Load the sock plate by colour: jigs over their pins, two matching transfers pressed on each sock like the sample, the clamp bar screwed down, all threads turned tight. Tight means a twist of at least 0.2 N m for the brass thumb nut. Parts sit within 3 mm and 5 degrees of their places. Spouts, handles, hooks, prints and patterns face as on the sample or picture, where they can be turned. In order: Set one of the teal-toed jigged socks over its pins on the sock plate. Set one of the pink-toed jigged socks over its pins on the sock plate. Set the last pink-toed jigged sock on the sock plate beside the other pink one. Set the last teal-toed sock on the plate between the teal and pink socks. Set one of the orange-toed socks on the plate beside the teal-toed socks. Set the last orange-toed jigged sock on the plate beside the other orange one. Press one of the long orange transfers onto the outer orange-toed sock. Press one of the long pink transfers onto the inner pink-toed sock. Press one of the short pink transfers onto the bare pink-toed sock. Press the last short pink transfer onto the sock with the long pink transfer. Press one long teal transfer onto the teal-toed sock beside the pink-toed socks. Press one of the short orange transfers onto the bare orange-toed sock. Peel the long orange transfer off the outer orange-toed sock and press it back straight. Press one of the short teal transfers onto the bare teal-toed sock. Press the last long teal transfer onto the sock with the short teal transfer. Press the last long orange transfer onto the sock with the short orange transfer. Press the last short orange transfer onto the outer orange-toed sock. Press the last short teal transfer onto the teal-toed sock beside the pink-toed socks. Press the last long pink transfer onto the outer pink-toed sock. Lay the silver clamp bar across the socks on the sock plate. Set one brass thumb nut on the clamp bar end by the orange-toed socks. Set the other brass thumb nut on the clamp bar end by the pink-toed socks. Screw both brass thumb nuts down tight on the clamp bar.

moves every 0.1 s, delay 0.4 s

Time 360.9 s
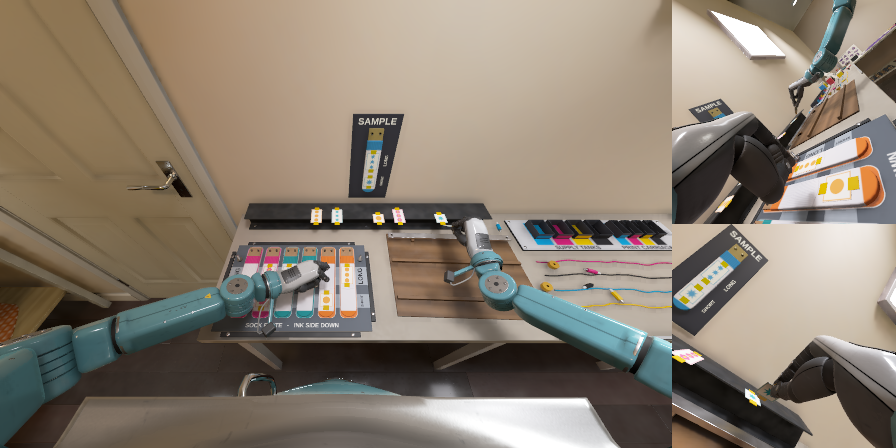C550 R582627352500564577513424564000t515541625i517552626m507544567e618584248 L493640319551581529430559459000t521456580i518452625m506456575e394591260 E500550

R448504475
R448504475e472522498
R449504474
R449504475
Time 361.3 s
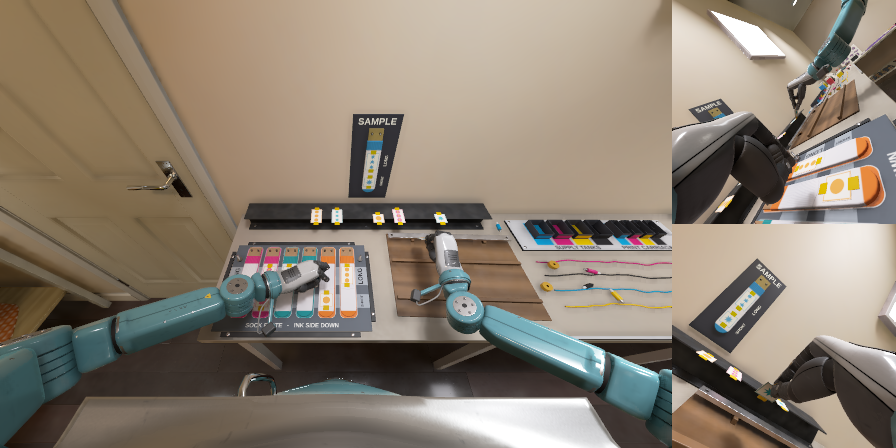C550 R563629342500564577513424564000t515541625i517552626m507544566e612591246 L493640319551581529430559459000t521456580i518452625m506456575e394591260 E500550

R448504475500499500500
R448504474
R454504477
R463503481e470511496
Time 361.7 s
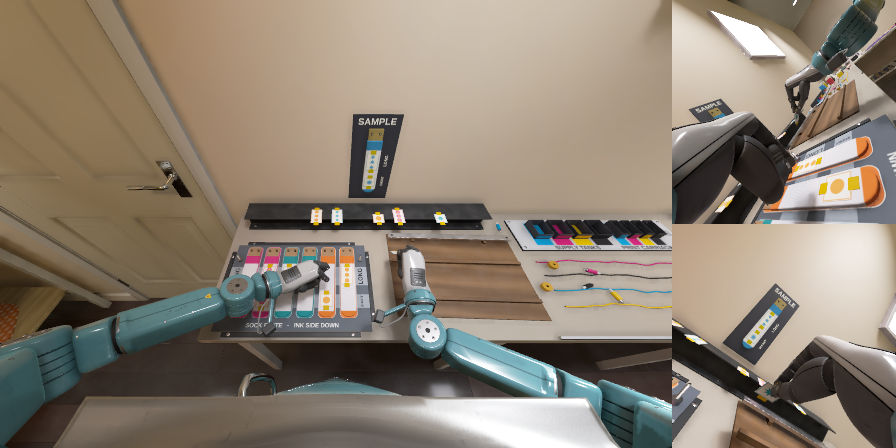C550 R539631330500564577513424564000t515541625i517552626m507544566e597603243 L493640319551581529430559459000t521456580i518452625m506456575e394591260 E500550

R475502488e480507499
R488501495e491503500
hold
hold
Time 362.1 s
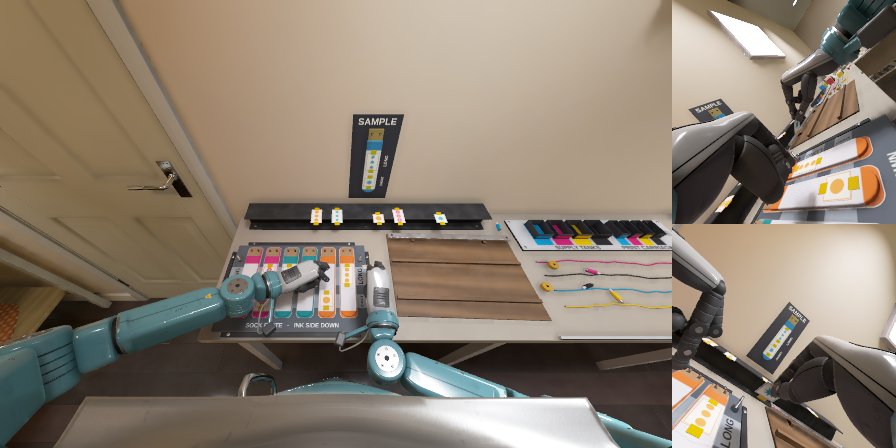C550 R520633320500564577512424564000t515541625i517552626m507544566e585609241 L493640319551581529430559459000t521456580i518452625m506456575e394591260 E500550

hold
R500500500 B500504500
B500516500
B499531500
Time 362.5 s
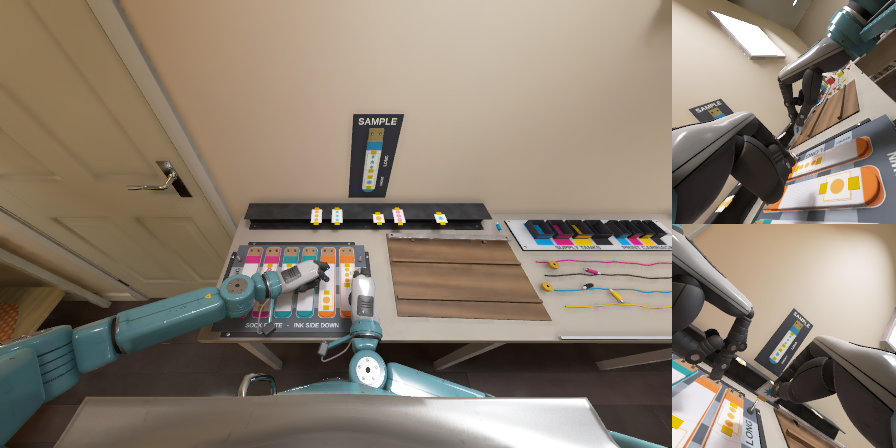C550 R514633317500564577512424564000t515541625i517552626m507544566e579611240 L493640319551581529430559459000t521456580i518452625m506456575e394591260 E500550

B499544500
B499552500
B499554500
B499549500
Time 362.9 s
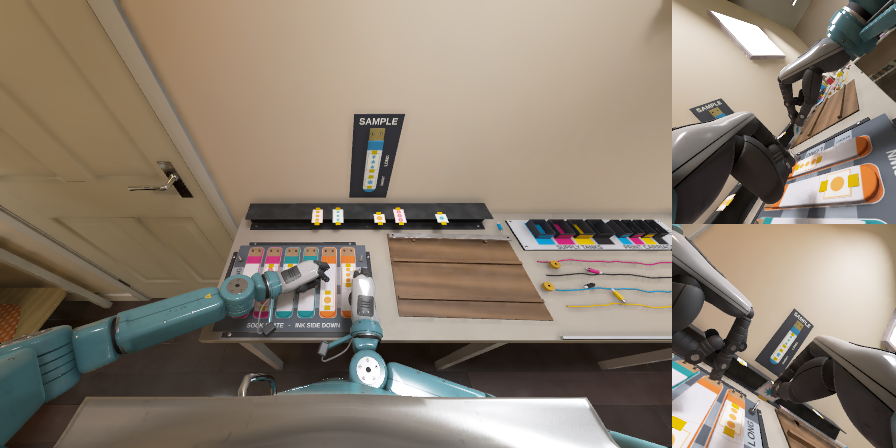C550 R513633317500564577512424564000t515541625i516552626m507544566e578611240 L492640319551581529430559459000t521456580i518452625m506456575e393591260 E500550

B499538500
B499523500
hold
hold
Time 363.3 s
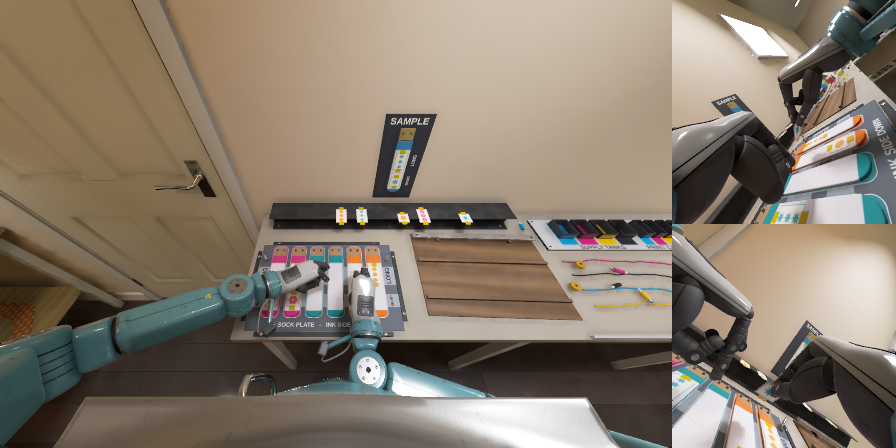C550 R514633317500564577512424564000t515542625i516552626m507544566e577611240 L493640319551581529430559459000t521456580i518452625m506456575e392591260 E500550

hold
hold
hold
hold
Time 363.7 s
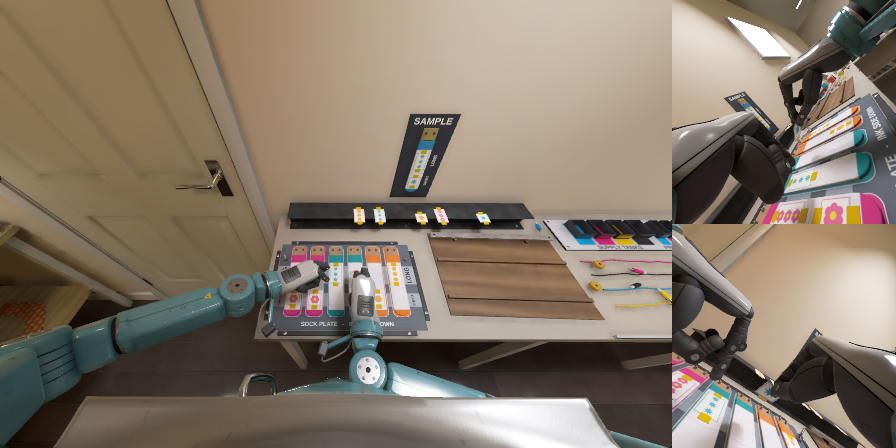C550 R514633317500564577512424564000t515542625i516552626m507544566e580611240 L493640319551581529430559459000t521456580i518452625m506456575e395591260 E500550

hold
R500504493 L508500502498500502500
R499510487 L514502504497500505500
R500517483 L521503507495500509500
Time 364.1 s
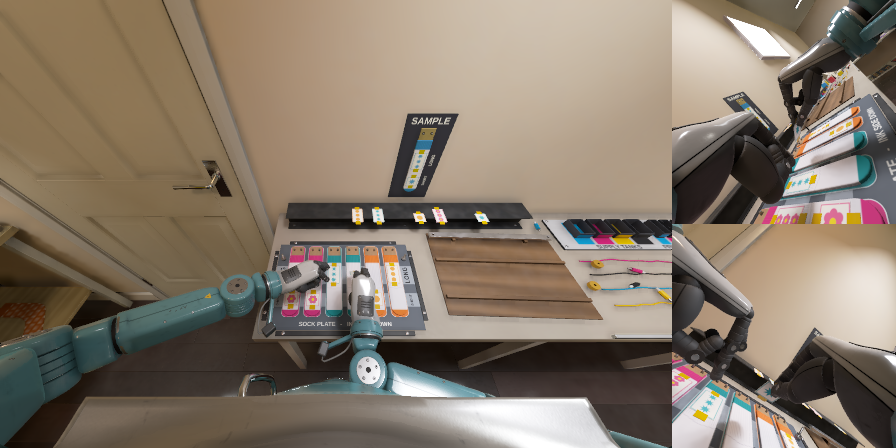C550 R514633317500564577512424564000t515542625i516552626m507544566e580611240 L493640319551581529430559459000t521456580i518452625m506456575e394591260 E500550

R500520482 L526506509493500513500
R500521485 L523506509493500513500
R500520489 L517505506495500511500
R500516492 L509503503497501506500
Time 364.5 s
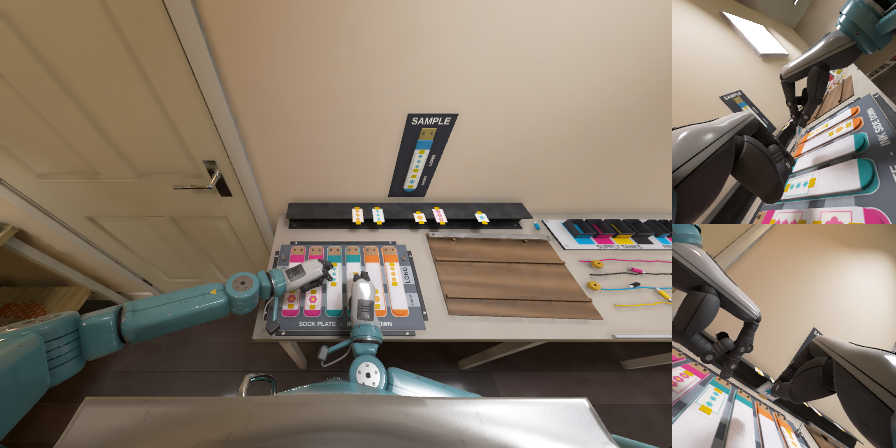C550 R514635315500564577512424564000t515542625i516552626m507544566e580611239 L496640320549583527429556458000t521456580i518452625m506456575e395587267 E500550

R500511494 L504500501
R500506496
R500503498
L500500500
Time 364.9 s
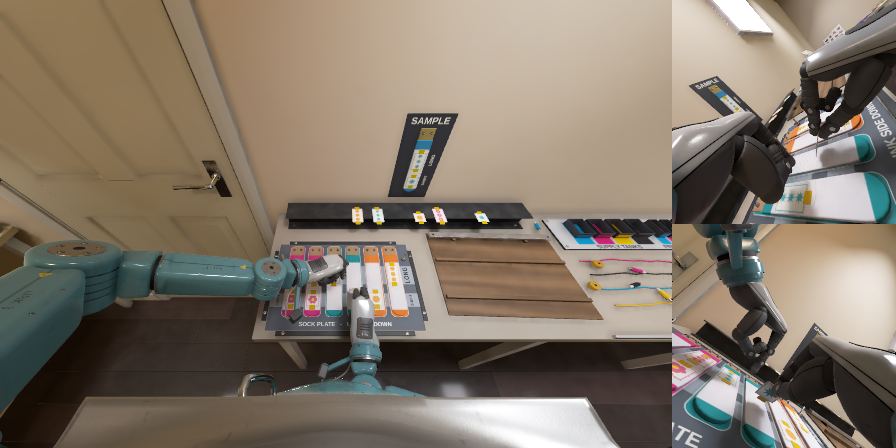C550 R513643308500564577512424564000t515542625i516552626m507544566e578611235 L504643323534592520421540454000t521456580i518452625m506456575e406574289 E500550

R500501500
hold
hold
L503502496502500498500
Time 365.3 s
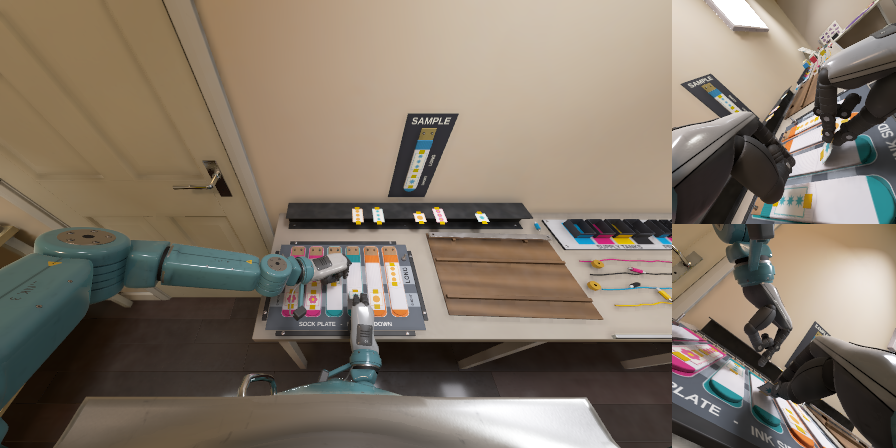C550 R514646306500564577512424564000t515542625i516552626m507544566e577612234 L505643323533593518420538454000t521456580i518452625m506456575e408572291 E500550

L507503492503500495500
R500502500 L511505487505500491500
R499503499 L513506484507500488500
R499504499 L512508484507499488500
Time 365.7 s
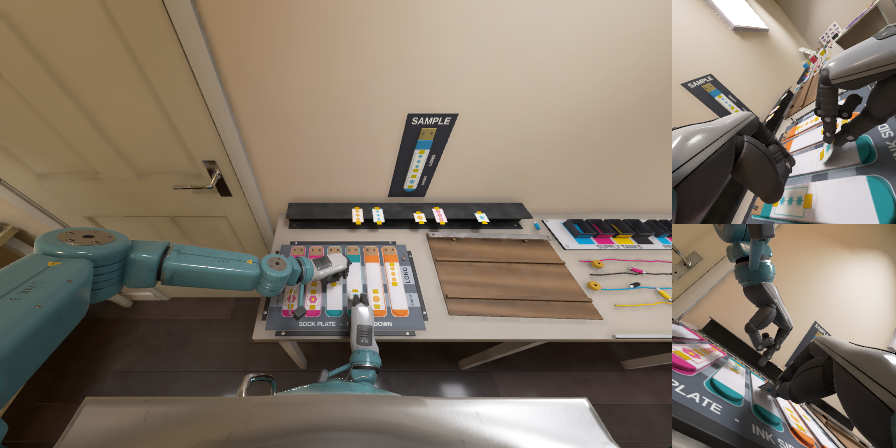C550 R513647306500564577512424564000t515542625i516552626m507544566e577612234 L505643323533592519420538454000t521456580i518452625m506456575e408574290 E500550

R500504498 L509509487506499491500
R500503499 L505510493503500495500
L502510497502500498500
L500509500
